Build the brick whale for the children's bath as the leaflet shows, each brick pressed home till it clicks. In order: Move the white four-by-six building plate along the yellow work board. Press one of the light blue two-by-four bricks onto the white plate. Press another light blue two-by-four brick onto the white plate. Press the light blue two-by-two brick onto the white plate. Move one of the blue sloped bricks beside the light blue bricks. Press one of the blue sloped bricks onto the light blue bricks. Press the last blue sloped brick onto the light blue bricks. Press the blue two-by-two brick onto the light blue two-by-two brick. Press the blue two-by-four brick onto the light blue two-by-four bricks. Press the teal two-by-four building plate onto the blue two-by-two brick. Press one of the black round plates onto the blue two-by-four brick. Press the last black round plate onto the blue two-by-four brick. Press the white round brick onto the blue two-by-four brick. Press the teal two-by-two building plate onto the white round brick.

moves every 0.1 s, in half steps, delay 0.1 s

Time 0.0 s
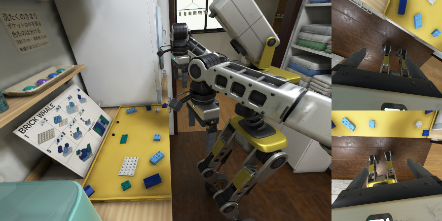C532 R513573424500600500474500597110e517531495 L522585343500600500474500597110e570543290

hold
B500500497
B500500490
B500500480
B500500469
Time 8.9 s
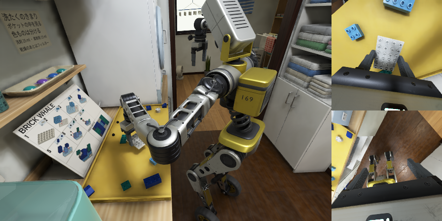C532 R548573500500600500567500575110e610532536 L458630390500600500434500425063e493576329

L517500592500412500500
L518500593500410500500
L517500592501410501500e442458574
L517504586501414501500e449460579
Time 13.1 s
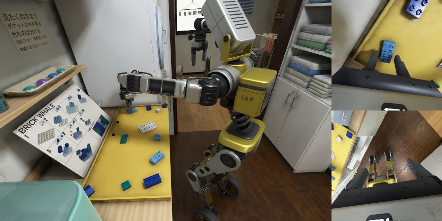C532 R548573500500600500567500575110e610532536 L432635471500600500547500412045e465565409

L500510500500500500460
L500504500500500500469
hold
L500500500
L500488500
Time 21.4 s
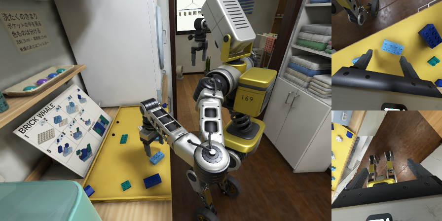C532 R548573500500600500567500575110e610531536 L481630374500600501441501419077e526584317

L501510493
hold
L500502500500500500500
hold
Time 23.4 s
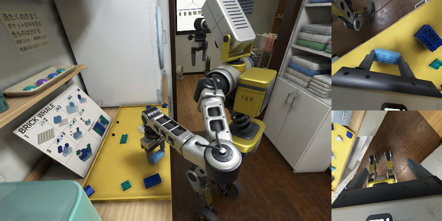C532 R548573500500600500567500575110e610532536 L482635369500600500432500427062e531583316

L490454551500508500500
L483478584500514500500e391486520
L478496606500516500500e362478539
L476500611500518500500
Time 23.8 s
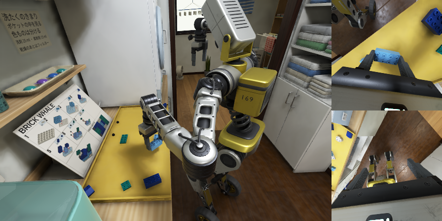C532 R548573500500600500567500575110e610531536 L479628383500600500427500432062e517580318

L478500612501518499500
L478500612503516500500
L478500612501516501500
L478500612500518500500
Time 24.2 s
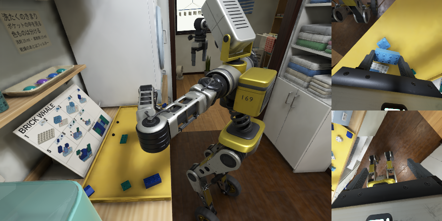C532 R548573500500600500567500575110e610531536 L475628407500600500419500441062e487571333

L480500595501516499500
L487500565503510500500
L492504534
L497510514501502501500
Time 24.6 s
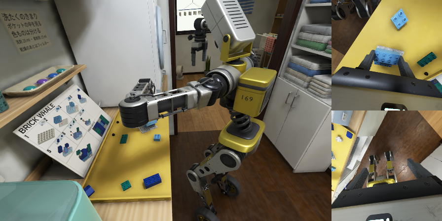C532 R548573501500600500567500575110e610531536 L471628424500600500414500450062e472565352

L500512503
L499508499
hold
hold
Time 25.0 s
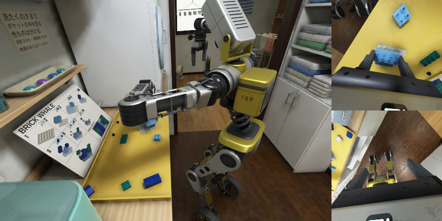C532 R548573500500600500567500575110e610531536 L471630425500600500413500450062e471565354

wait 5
L501512499
L503522500
L501526501
L497524503e496498510
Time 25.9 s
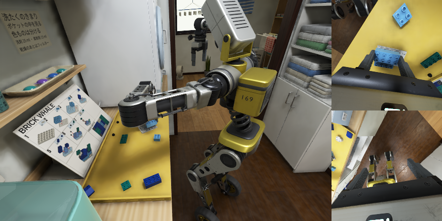C532 R548573500500600500567500575110e610531536 L471632425500600500413500450062e471566354

L499518501
L500512500
L500514500
L500522500
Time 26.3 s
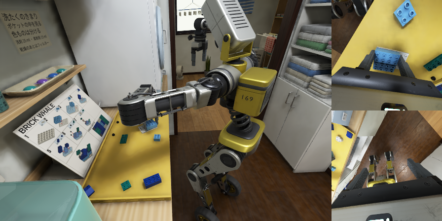C532 R548573500500600500567500575110e610531536 L471636425500600500413500450062e470566355

L500532500
L501538499
L501536499
hold
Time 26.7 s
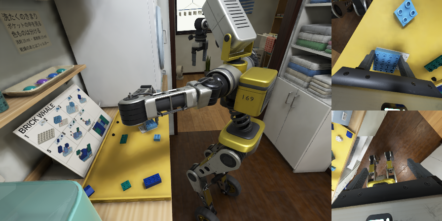C532 R549573500500600500567500575110e610531536 L471637425499600500413499450062e470566355

hold
hold
L501520499
L501508499
L501504499
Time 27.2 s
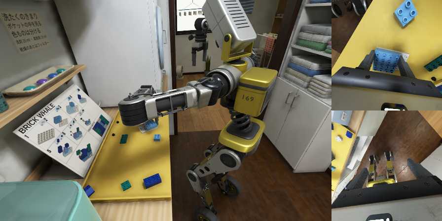C532 R549574500500600500567500575110e610531536 L471637425499600500413499450062e470566355

L500500500499500496510
L500500500499500496509
hold
L501500499500502500500
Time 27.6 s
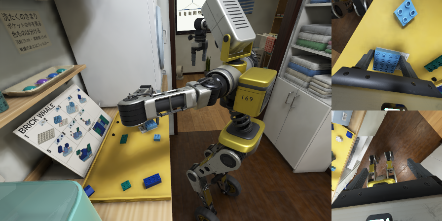C532 R548573501500600500567500575110e610531536 L471637426500600500414500450071e470566355

L500496500
L500476500
L501458499500500500496
L505464489500508500500
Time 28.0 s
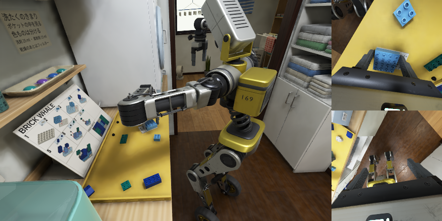C532 R548573500500600500567500575110e610531536 L471635425500600500413500451071e470566355

L511480474500518500491
L519492452500538500500
L529498430500554500491
L534500422500560500500
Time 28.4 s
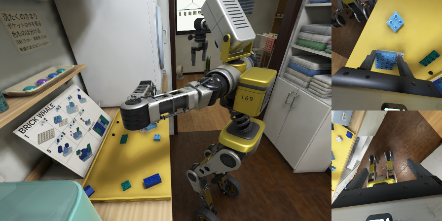C532 R548573501500600500567500575110e610531536 L473630420500600500407500464058e474566348

L533500423500558500496
L526504442499546499500
L515508464499530499500e539520468
L507510484
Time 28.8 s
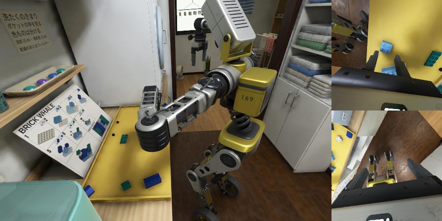C532 R548573500500600500567500575110e610531536 L479630405500600500400500500045e488571332

L501510496500504500500
L500508500
L500504500
hold
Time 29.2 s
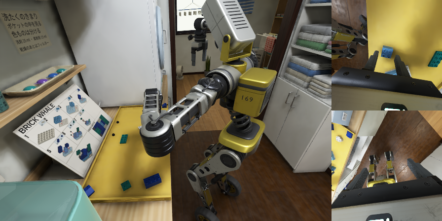C532 R548573500500600500567500575110e610532536 L481632402500600500401500510045e490573331

hold
L500518500
L500536500500498500500
L499534499
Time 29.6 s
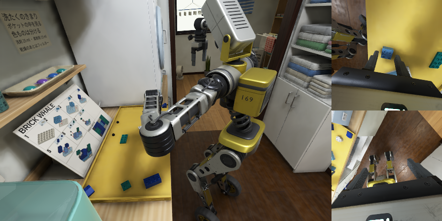C532 R548573500500600500567500575110e610532536 L481634402500600500400500510045e490573331

L500522500500500500460
L500512500500500500460
L500506500500500500469
hold
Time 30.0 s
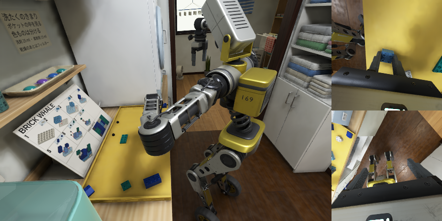C532 R548573500500600500567500575110e610532536 L481638402500600500400500510030e490573331

L500504500
L500492500
L499474501500502500500
L493454507500510500500
L482446516500520500500
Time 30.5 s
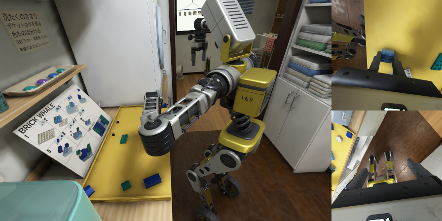C532 R548573500500600500567500575110e610532536 L480634402500600500401500511030e490573331

L464464532500542500500
L450486546500560500500
L444498552500568500500
L444500552500568500500
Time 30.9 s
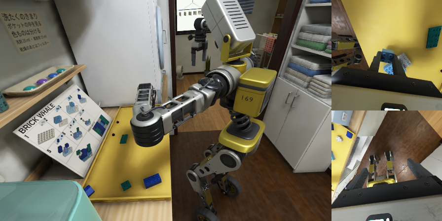C532 R548573500500600500567500575110e610532536 L472628410500600500410500544030e483570337

L444502552500568500500e458476554
L444502549501566501500e464478551
L458500537501552501500e475484540
L475502523500532500500
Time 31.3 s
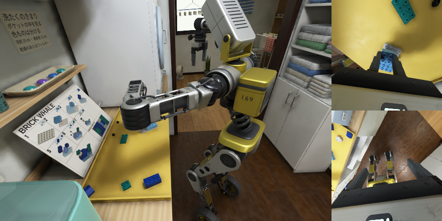C532 R548573500500600500567500575110e610531536 L461628420500600500437500578030e474565349

L487506510501514501500
L497512503
L501510499
L500506500500500500500
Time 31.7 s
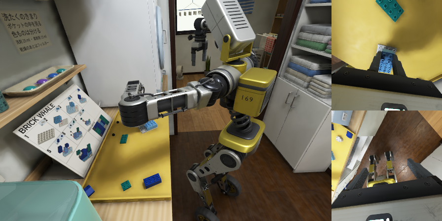C532 R548573500500600500567500575110e610532536 L458630423500600500450500586030e472564353

hold
hold
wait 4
L500510500499500499500
L500518497
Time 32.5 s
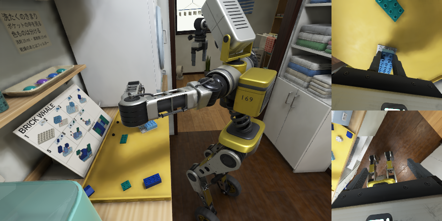C532 R548573500500600500567500575110e610532536 L458630423500600500450500586030e472565353

L501522499
L503520500
L503516503500498500500
L501512501
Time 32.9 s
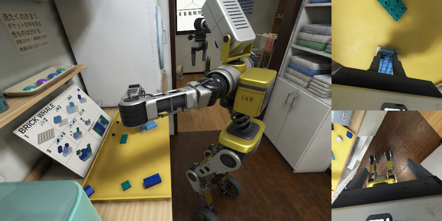C532 R548573500500600500567500575110e610532536 L459635423501600500449501586030e471565353

L500514500
L500518500
L499524499
L499524499
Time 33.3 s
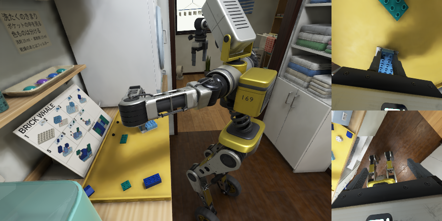C532 R549573500500600500567500575110e610532536 L459636423500600500449500586030e471566354

L499526499
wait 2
L499516499
L499506499
L500502500
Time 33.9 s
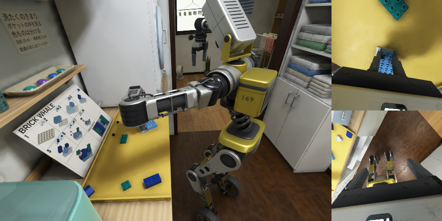C532 R549573500500600500567500575110e610532536 L459636423500600500449500586030e471566354

L500500500500500497510
L500500500501500499509
L500500500500500500500
hold
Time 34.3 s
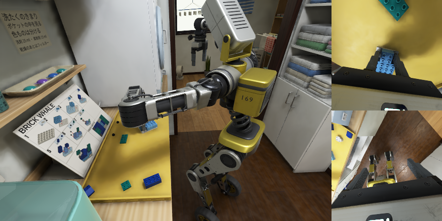C532 R548573500500600500567500575110e610532536 L458636423501600500449501586039e471566354

L500496500
L500480500
L501464501500502500494
L506464511500504503500
